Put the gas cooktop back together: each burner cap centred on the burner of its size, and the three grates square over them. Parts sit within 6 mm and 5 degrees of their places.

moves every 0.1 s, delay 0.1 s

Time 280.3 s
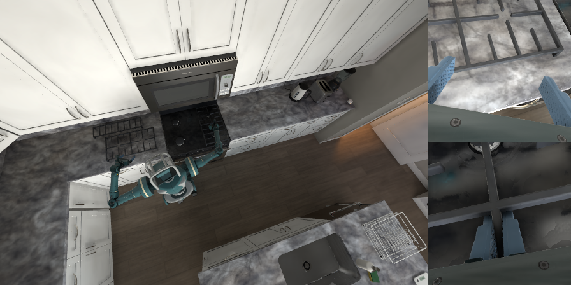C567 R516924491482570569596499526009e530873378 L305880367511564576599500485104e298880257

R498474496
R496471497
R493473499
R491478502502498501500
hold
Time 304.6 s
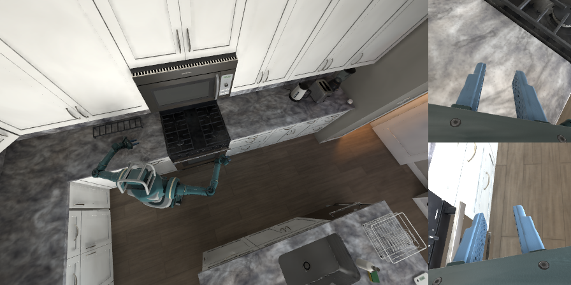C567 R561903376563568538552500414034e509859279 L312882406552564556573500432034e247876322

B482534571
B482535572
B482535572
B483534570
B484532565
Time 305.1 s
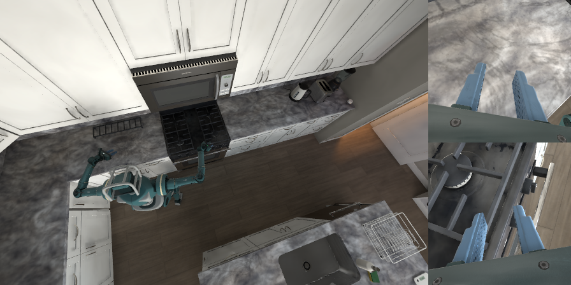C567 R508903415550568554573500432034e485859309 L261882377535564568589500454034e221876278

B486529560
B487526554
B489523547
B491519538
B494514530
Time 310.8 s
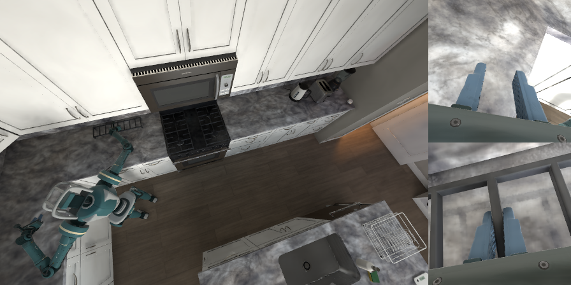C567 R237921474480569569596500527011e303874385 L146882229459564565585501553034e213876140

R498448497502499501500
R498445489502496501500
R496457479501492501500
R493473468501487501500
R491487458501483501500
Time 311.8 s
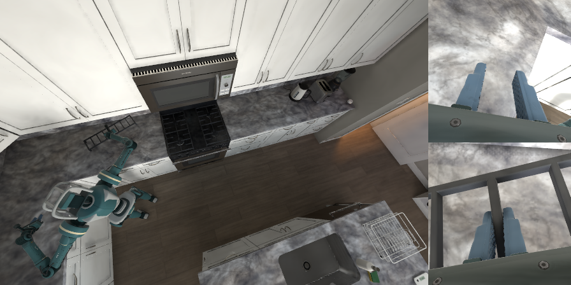C567 R230901445453569555576500565011e321847383 L146882229459564565585501553034e213876140

R491490459500483501500
R490490461500484501500
R489491462501484501500
R489491464501484500500
R489490465501484501500
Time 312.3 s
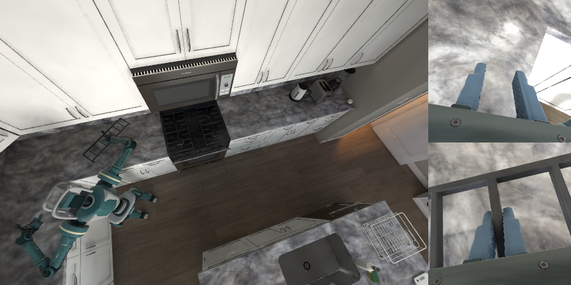C567 R225901424437569536549500587011e325837379 L146882229459564565585501553034e213876140

R489490467501484501500
R489491470501484501500
R489492471501483501500
R489493474501484501500
R489492476501485501500
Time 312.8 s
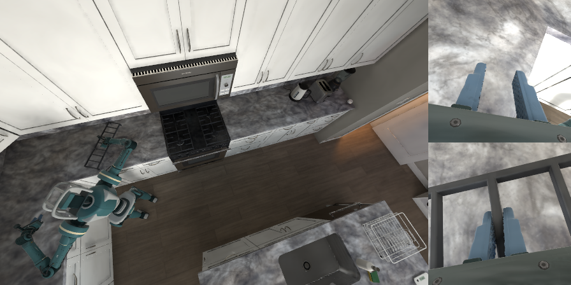C567 R219901406428569512517501599011e325837379 L146882229459564565585500553034e213876140

R489491477501485501500
R489493478501484500500
R489493480501484501500
R489493481501485501500
R491492484501489501500
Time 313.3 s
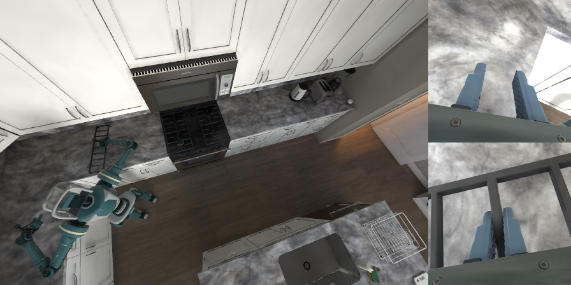C567 R212901394428568487483501599011e323846382 L146882229459564565585500553034e213876140

R494493488500492501500
R497492493500496501500
hold
hold
hold
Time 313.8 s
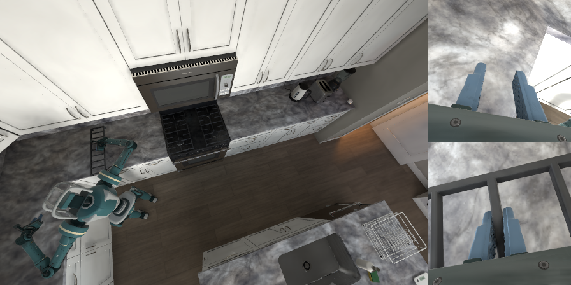C567 R209900390430568480473500596011e320851383 L146882229459564565585500553034e213876140

hold
hold
hold
R501492498
R501491498
hold
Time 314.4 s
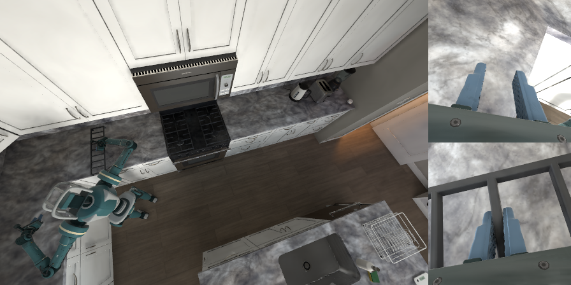C567 R209900389430568480473501596011e320851383 L146882229459564565585500553034e213876140

hold
hold
B499499500
B498498500
B496496500
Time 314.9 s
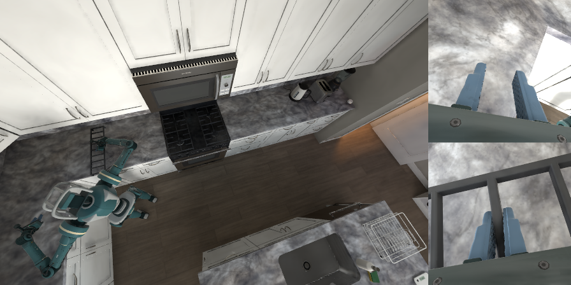C567 R209900389430568480472501596011e320851383 L146882229459564565585500553034e213876140

B493494500
B490492500
B487490500
B485488499
B483486499
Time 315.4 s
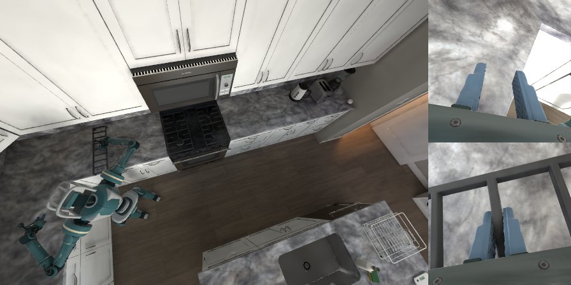C567 R216900391430568480472501596011e325851385 L152882231459564565585500553034e219876141

R502493500 B480484500
B478482500
B476480500
B473478500
B471476500
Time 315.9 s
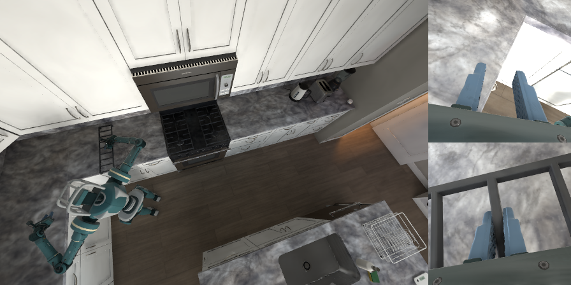C567 R231900395430568480473501596011e340851389 L167882235459564565585500553034e233876145

B469474499
B468473499
B466472500
B464470500
B462469499
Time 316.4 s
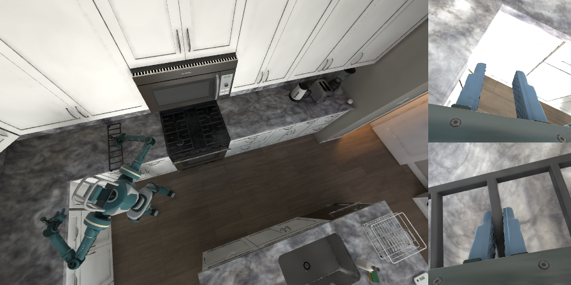C567 R256900403430568480473501596011e366851396 L192882242459564565585500553034e259876153

B460468499
B460467500
B458465500
B456464499
B455463499
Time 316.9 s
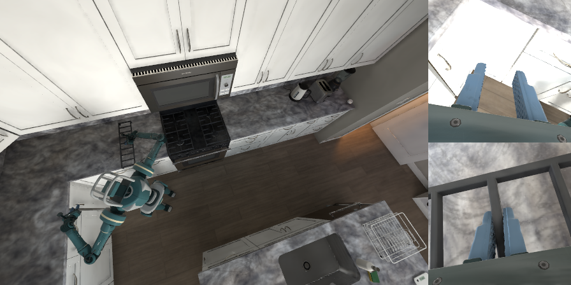C567 R281900410430568480473501596011e389851402 L217882249460564565585500552034e281876159

B455463500
B454462500
B453461499
B452461499
B451460499
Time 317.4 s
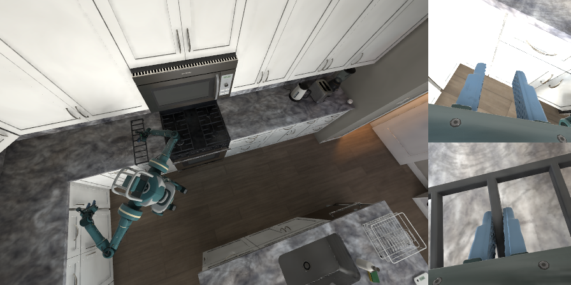C567 R317900420430568480473501596011e428851413 L253882260460564565585500552034e319876170

B452460500
B452460500
B452461499
B452460499
B452460499
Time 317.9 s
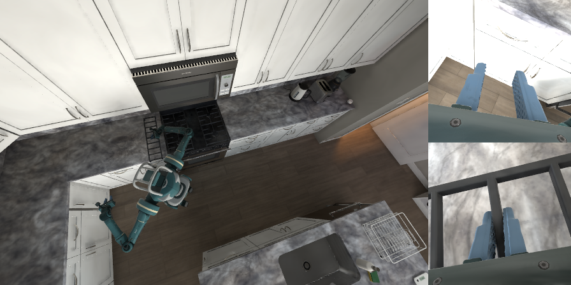C567 R348900428430568480473501596011e455851420 L283882268460564565585500552034e346876177

B452460500
B453462500
B453462499
B454462499
B455462500
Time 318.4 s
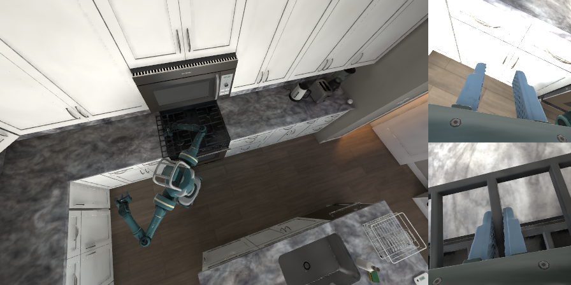C567 R381900437430568480474501596011e488851429 L315882277460564566586500552034e379876186

B456463500
B458465499
B459466499
B460468500
B461469500
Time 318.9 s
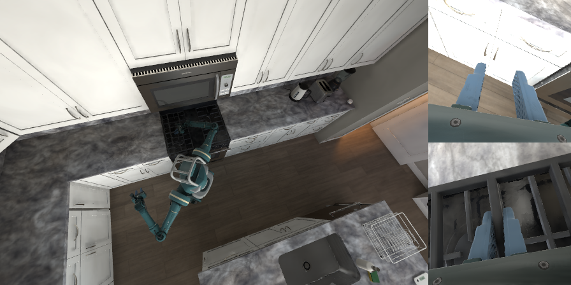C567 R411900445429568481474501597011e519851437 L345882286460564566586501552034e409876195

B462469499
B465471499
B467472500
B469474500
B470476500
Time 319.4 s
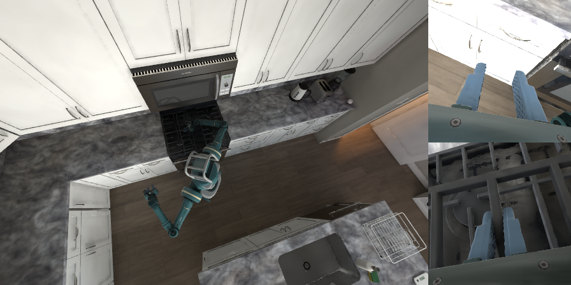C567 R436900452429568481474501597011e544851443 L370882292460564566586500552034e434876201

B472478499
B475479499
B477480500
B480483500
B482485500
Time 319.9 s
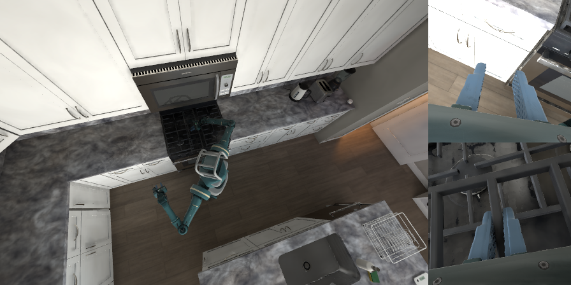C567 R454900457429568481474501597011e563851448 L388882297460564566586501551034e452876206

B484487500
B486489500
B489491500
B492493500
B494495500
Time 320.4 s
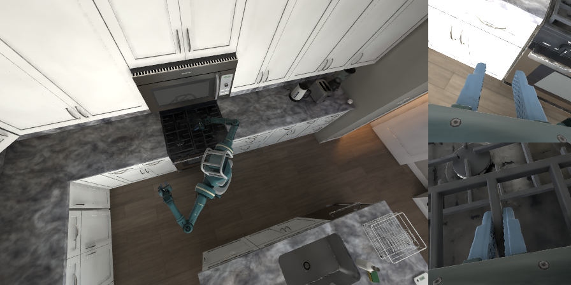C567 R464900459429568481474501597011e574851451 L397882300460564566586501551034e463876209

hold
hold
hold
hold
hold
